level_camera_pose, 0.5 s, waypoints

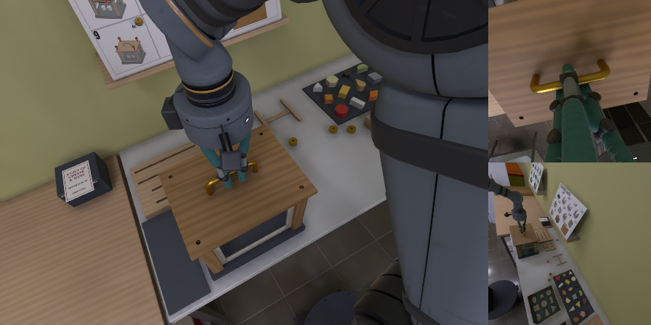R -58 416 256, 2 100 -3, 54 1 84, 19. Base. Camera 670, -7 82 56, 100 9 0
R486604314502600497554501584019 B500500500

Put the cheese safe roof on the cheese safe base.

R485606314501600498554501584001
